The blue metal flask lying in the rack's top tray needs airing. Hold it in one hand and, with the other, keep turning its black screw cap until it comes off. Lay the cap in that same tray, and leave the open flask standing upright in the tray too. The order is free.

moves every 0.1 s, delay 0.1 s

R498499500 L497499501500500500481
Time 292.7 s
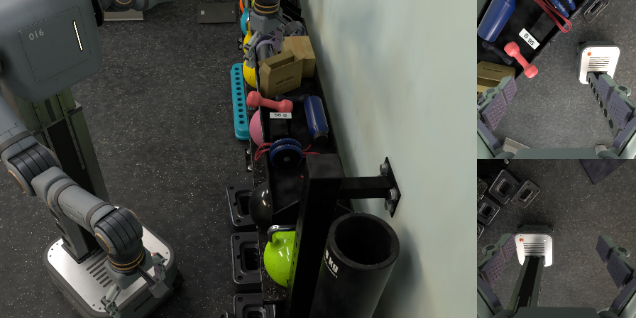C546 R447729369500600500432500427106e389691423 L518690527500600500432500426106e475666589

L503506499499501499500
L512517496497501497500
L525531495496503494500
L535543494497504491500
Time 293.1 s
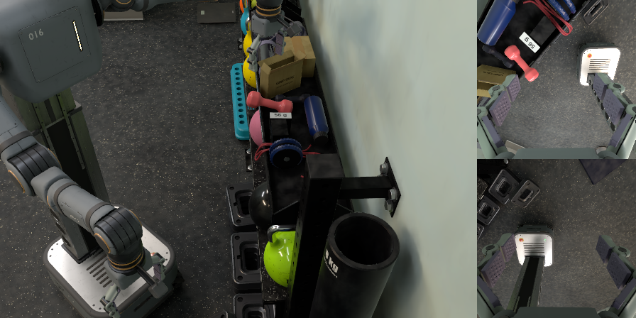C546 R447729369500600500432500427106e389691423 L523697526503600497431500428087e475668588

L542550497500507488500
L545554500503508486500
L546554506509511485500
L545553510515512485500
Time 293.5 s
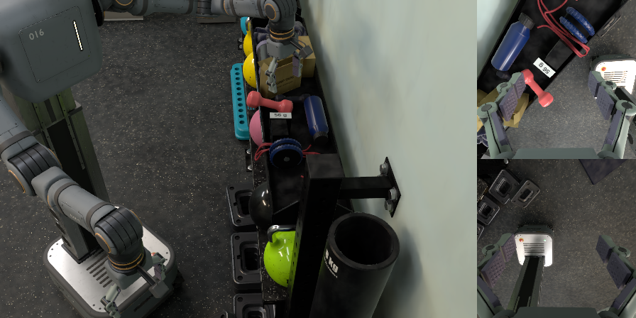C546 R447730369500600500432500427106e389691423 L537713526515599499426511434087e473682582

L542551514522515486500
L538549515528518488500
L532551516533521491500
L527555515536524494500
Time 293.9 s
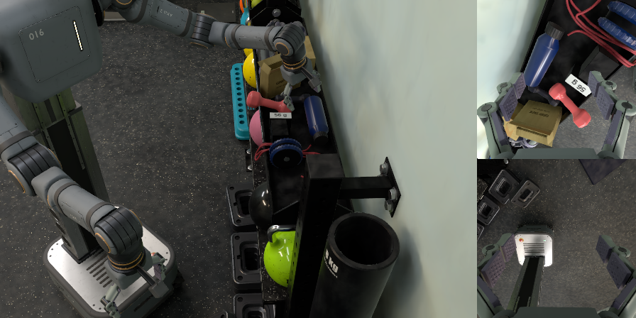C546 R447730369500600500432500427106e389691423 L551732531530593522417536457087e470698566

L518555513533524496500
L510550511526522499500
L503535507516515500500
L500518504508508500500
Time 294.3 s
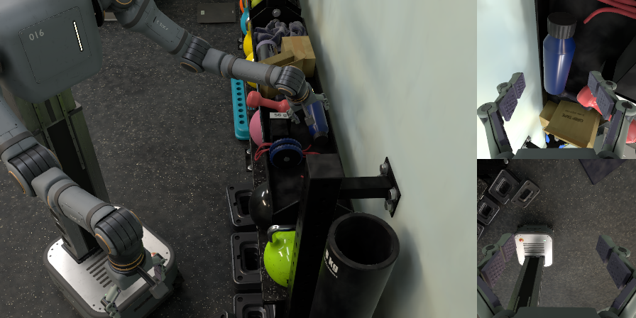C546 R447730369500600500432500427106e389691423 L556750535539582542411545493087e465707555

L499505501
hold
hold
hold
hold
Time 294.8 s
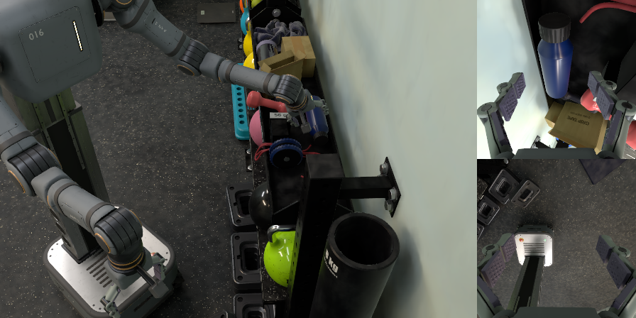C546 R447730369500600500432500427106e389691423 L557751535540581543411546496087e464708554

L498498501
L497497501
hold
L498497501
hold
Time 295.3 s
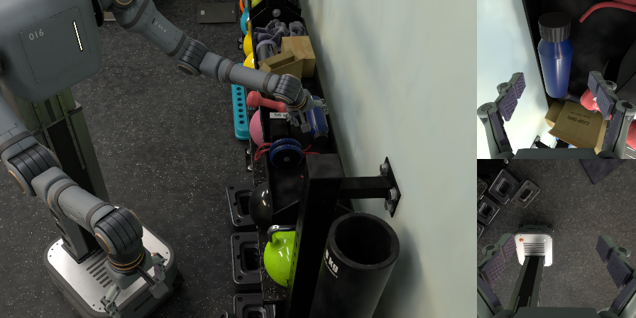C546 R447729369500600500432500427106e389691423 L556751535540581543411546496087e464708554

hold
hold
L504509506
L509519512499501500500
L514529518
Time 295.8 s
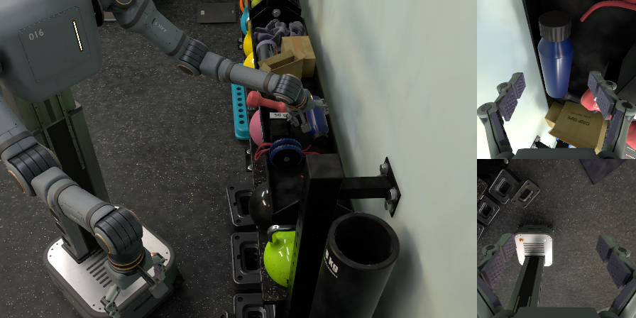C546 R447729369500600500432500427106e389691423 L558754537540581543411546496087e464707554

L516531519
L514528517
L510521512500501499500
L506514508
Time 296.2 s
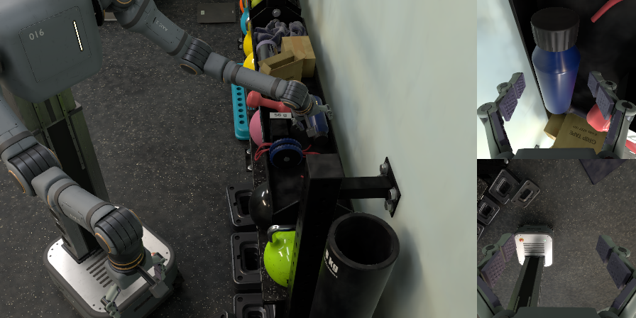C546 R447729369500600500432500427106e389691423 L563764543540581542411546497087e466706553

L503509505
hold
L500501501
L499499500
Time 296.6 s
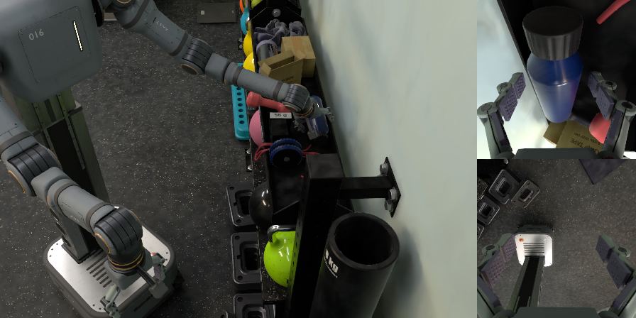C546 R447729369500600500432500427106e389691423 L564767544541581542411546497087e467706552

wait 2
R499499501500500500460 L499499500500500500460
L499499500500500500460
L499499500500500500460
hold
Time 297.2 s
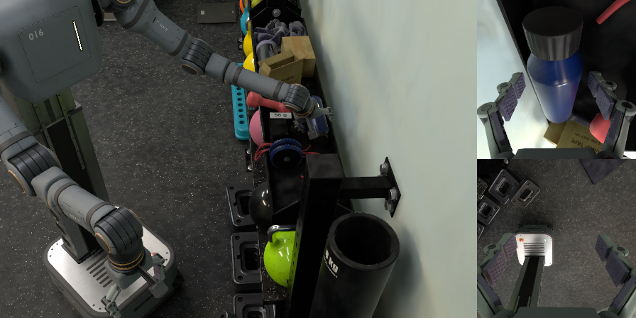C546 R447729369500600500432500427095e389691423 L564767544541581542411546498080e467705552

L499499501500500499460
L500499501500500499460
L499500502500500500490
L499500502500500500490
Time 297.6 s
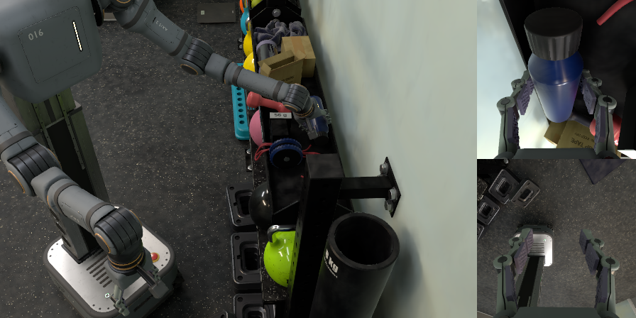C546 R447729369500600500432500427066e389691423 L564766544541581541411546498061e467706552

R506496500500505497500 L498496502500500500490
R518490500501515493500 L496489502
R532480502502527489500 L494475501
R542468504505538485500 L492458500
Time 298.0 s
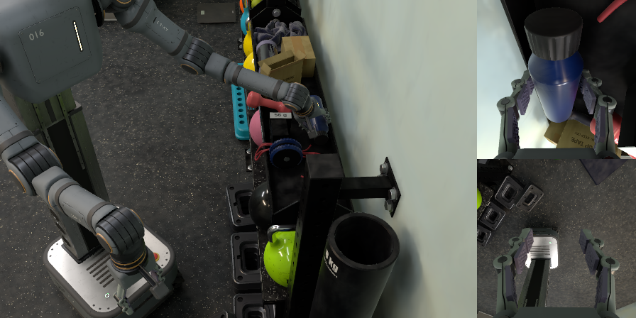C546 R453727369506600501422505437066e390689422 L564764544541581541411546497061e466706554

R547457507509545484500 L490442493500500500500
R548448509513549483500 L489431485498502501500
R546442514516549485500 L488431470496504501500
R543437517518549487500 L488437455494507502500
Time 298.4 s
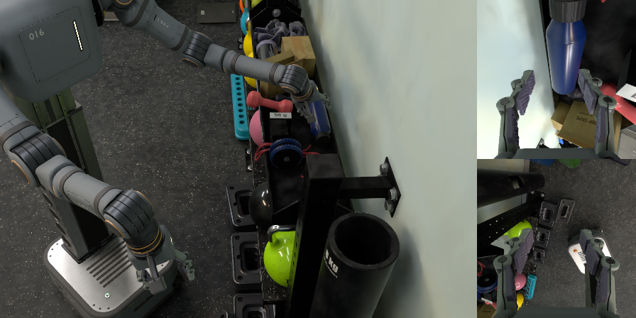C546 R471709373527596506404528497066e395678421 L560740538542582538411546499059e467703560

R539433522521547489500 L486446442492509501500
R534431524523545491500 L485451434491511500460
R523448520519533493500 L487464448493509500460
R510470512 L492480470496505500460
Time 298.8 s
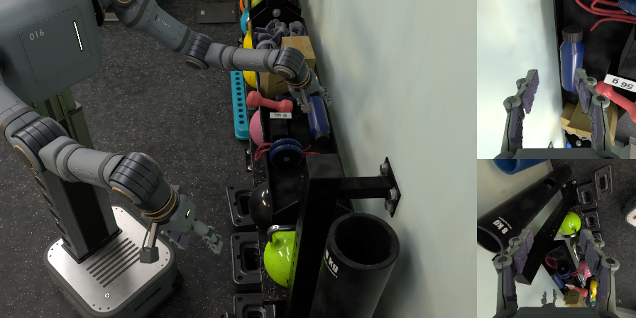C546 R483688380540591511418531548066e400667421 L556726519545585525411546505042e469703552

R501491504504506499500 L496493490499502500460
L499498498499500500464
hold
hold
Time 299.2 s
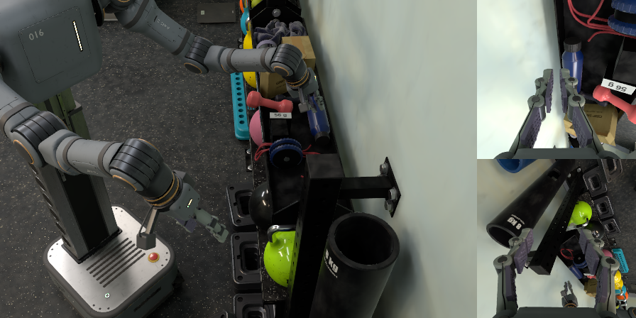C546 R483687381541590512419530551066e400666421 L556725517545586524411546505000e469703551

hold
L498505510498500500540
L498512521496501500540
L498521534494501500540
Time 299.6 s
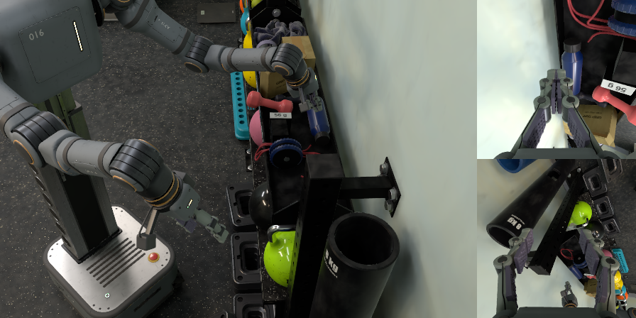C546 R483687380541590512419530551066e400666421 L556727520545586523411546504005e469703555

L498525541492501499540
R498498502 L498527544492501499540
L498528545492501500540
L497526542492502500535
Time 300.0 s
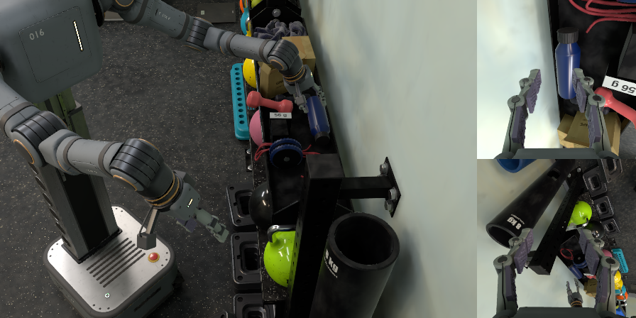C546 R483687381541590512419530551066e400666421 L556736534547587514412547501059e467696577

L497525540492502500500
L497523537492501500500
L497521535493501500500
L498517529494501500500
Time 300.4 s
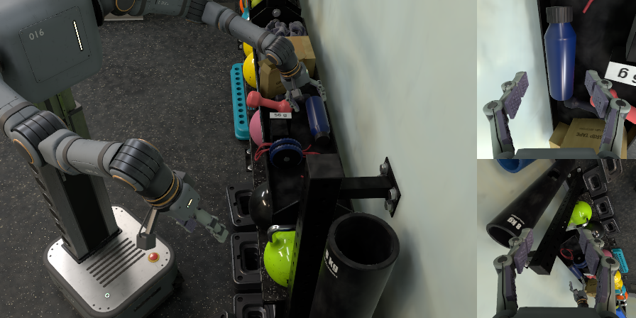C546 R483687381541590512419530551066e400666421 L556746549547588505412547498080e465681593

L498512523496501500500
L498506514
L498501507499500500500
hold
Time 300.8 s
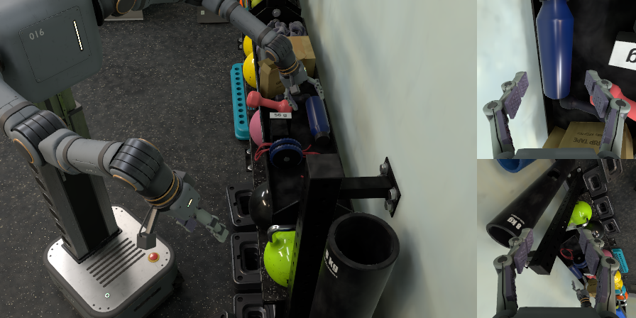C546 R483687381541590512419530551066e400665421 L556749553547588502412547497080e466673597

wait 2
L497498501
hold
L499502501
L503508502
L510518503499500499500
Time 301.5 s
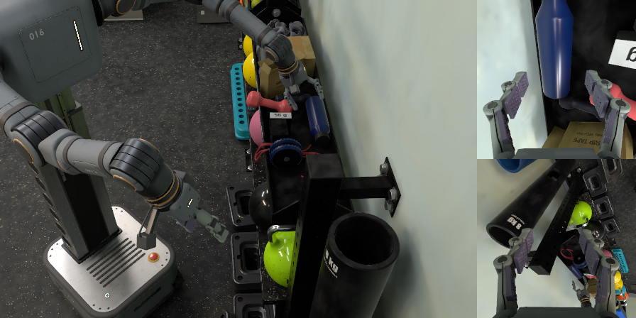C546 R483687381541590512419530551066e400666421 L556750554547588502412547497080e465675596

L516529503
L518534502500501498500
L516533500
L512526500
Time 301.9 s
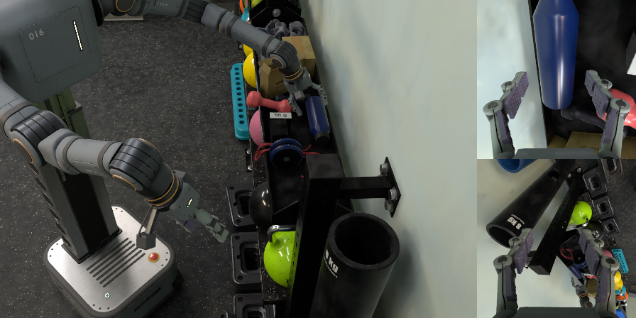C546 R483687381541590512419530551066e400666421 L562760555547588501412547497080e463692587

L508518500
L504510500
hold
hold
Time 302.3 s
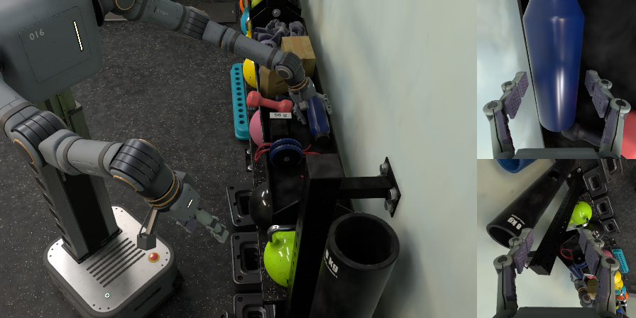C546 R483687380541590512419530551066e400666421 L565767554548588501412548498080e463697581

L499498501
hold
hold
L499498500500500500460
L499498500500500500460
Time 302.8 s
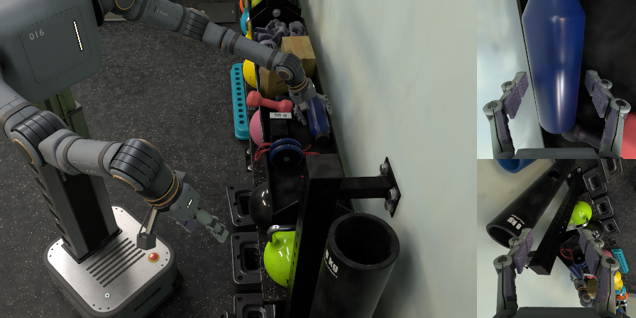C546 R483687380541590512419530551066e400666421 L565766555548588501412548498077e463697581

L498498500500500500460
L498498500500500500460
L498498500500500500460
L498498500500500500490
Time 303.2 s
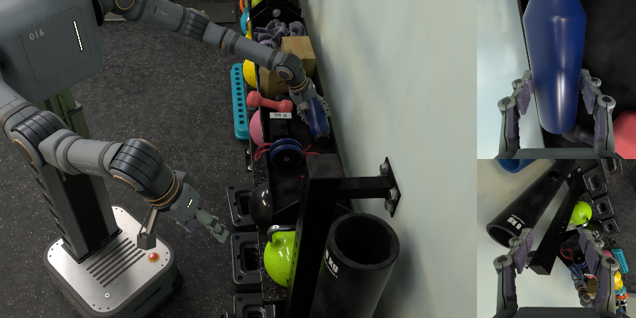C546 R483687381541590512419530551066e400666421 L565766555548588501412548498060e463697581

R497505505503503500500 L497493500500500500490
R497516513510509502500 L495485500500500500490
R496530524518517504500 L493469500
R494541534525524506500 L491453499
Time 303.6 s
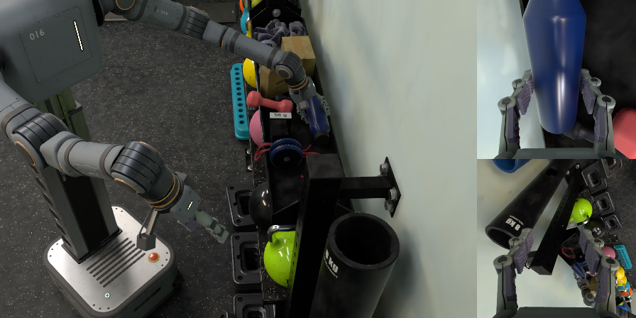C546 R483692384540590517423523560066e400669422 L565763554548588501412548498060e463694584

R491548541529528508500 L487440491499502501500
R488551546532530510500 L483435479497505502500
R485550549534531512500 L477441462496510504500
R482548550534531515500 L472453447494514506500
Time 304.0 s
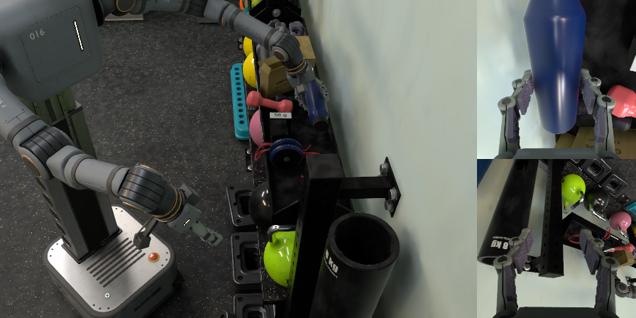C546 R480709399539585535449489585066e397685427 L560743549547588497412547501060e466676594

R480544550534530517500 L466466435494519507500
R479540550534529518500 L463474430493521506500
R479534546531526517500 L460478429493524504500
R481527540526522516500 L457479431494525502500
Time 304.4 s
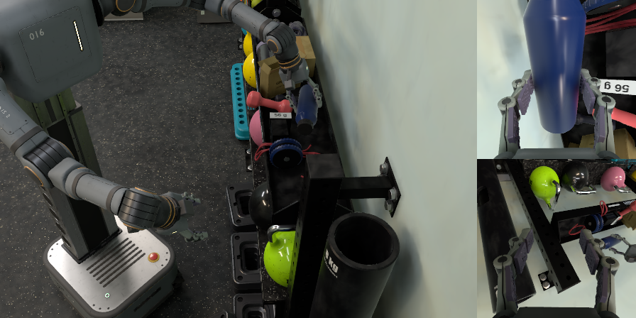C546 R473725418539574555491444582066e390700435 L547733523536591479411541522060e468678592

R484517529519515512500 L454481432494526500500
R490508516 L452483432494526499500
L450488433493526497500
R498500500501500501500 L449492434492525495500
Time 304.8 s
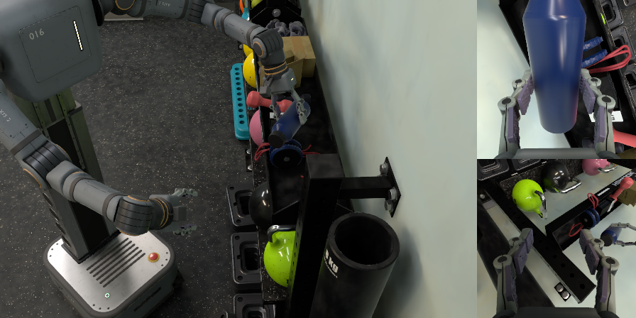C546 R470728423539570560504434575066e386706440 L534729502530589465420543542060e466690585

L447499436490522494500
L447506439488518495500
L447514443486512497500
L449520447485506500500
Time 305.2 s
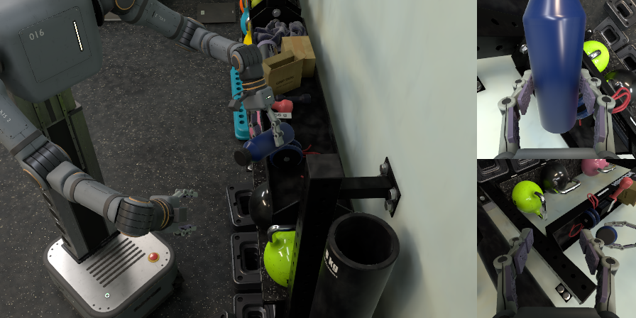C546 R470728423538570560504434575066e387705439 L516731481525582449435554553060e457707574

L451527451483500504500
L452533454482495508500
L452537455480490514500
L452540456479486519500
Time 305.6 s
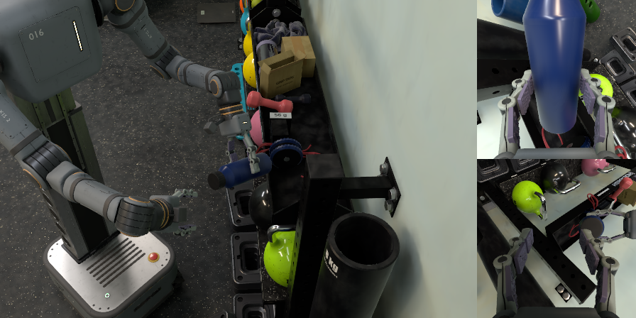C546 R470728423538570560504434575066e387705439 L500742464522571434429559539060e436721562

L455538458479484523500
L460532462481485523500
L471521472485489519500
L483511485
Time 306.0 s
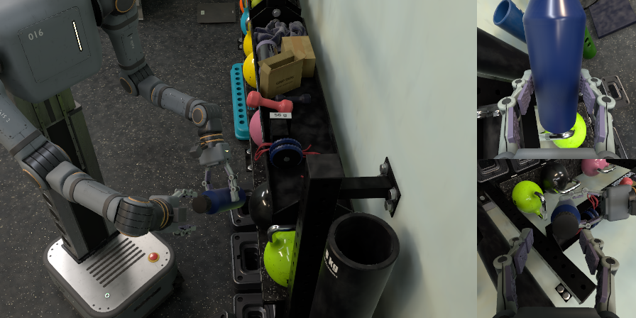C546 R470728423538570560504434575066e387705439 L485754449518559421410543512060e417726550

L493503496496497505500
L498500501
hold
hold
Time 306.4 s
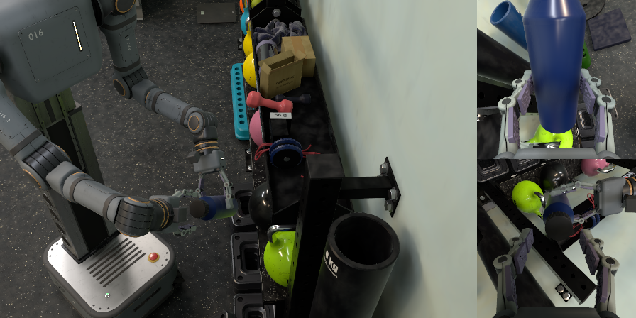C546 R470728423538570560504434575066e387705439 L485755449518558421409541509060e415726550

hold
hold
R498498501 L500499501
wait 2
R498498501
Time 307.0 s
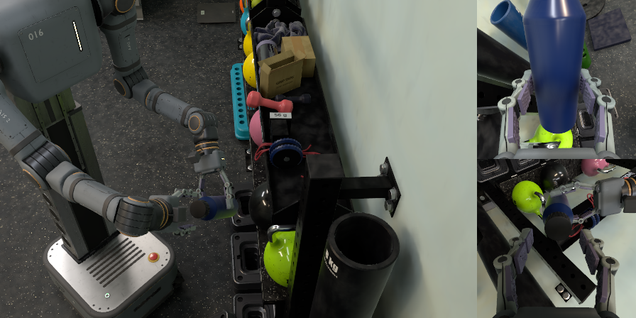C546 R470728423538570560504434575066e387705439 L485755449518558421409541509060e415726550

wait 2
R504508509500501501500
R509516517501502502500
R511520521
R510517518
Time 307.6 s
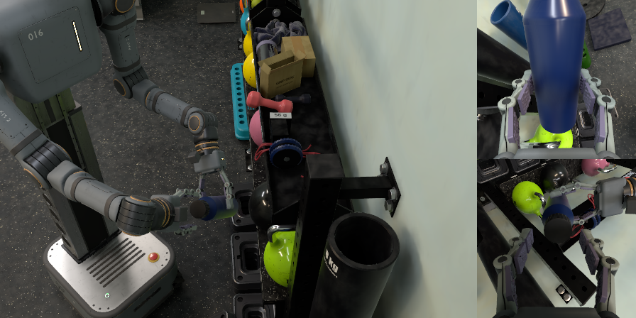C546 R473732427537570560506433574066e388706443 L485755449518558421409541509060e415726550

R505510511
hold
hold
hold
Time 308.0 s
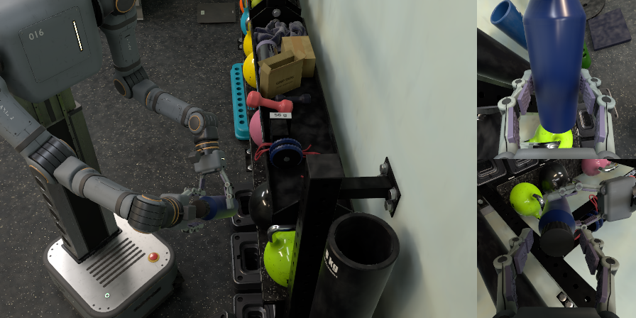C546 R474735430538570560506433574066e388706445 L485755449518558421409540509060e415726550

hold
R499499501500500500460
R499499501500500500460
R499499501500500500460
